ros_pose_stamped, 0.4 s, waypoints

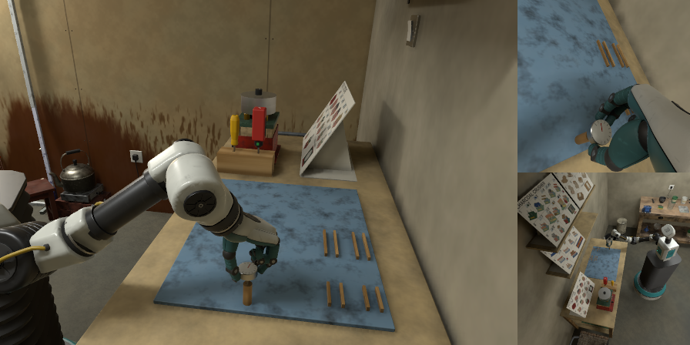R 619 -443 88, 0 0 -100, 95 30 0, 32, tips 15 22 125, 24 69 126, 6 70 125, -10 40 66, -22 40 59. Base. Camera 443 -940 505, 33 86 -40, 94 -34 3
pose: {position: {x: 0.6186, y: -0.4431, z: 0.0878}, orientation: {x: 0.592, y: 0.806, z: -0.001, w: 0.001}}
gripper: {position: 0.0322}
thumb: {thumb_x: 0.0149, thumb_y: 0.0225, thumb_z: 0.1246}
index: {index_x: 0.0243, index_y: 0.0693, index_z: 0.1255}
middle: {middle_x: 0.0058, middle_y: 0.0700, middle_z: 0.1250}
ring: {ring_x: -0.0101, ring_y: 0.0403, ring_z: 0.0660}
little: {little_x: -0.0217, little_y: 0.0395, little_z: 0.0591}
base: {forward: 0.0000, left: 0.0000, turn_left: 0.000}

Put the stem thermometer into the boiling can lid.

pose: {position: {x: 0.6186, y: -0.4431, z: 0.0877}, orientation: {x: 0.592, y: 0.806, z: 0.000, w: 0.001}}
gripper: {position: 0.0168}
thumb: {thumb_x: 0.0153, thumb_y: 0.0302, thumb_z: 0.1231}
index: {index_x: 0.0232, index_y: 0.0652, index_z: 0.1250}
middle: {middle_x: 0.0068, middle_y: 0.0672, middle_z: 0.1251}
ring: {ring_x: -0.0101, ring_y: 0.0403, ring_z: 0.0645}
little: {little_x: -0.0215, little_y: 0.0395, little_z: 0.0588}
base: {forward: -0.0001, left: 0.0000, turn_left: 0.000}
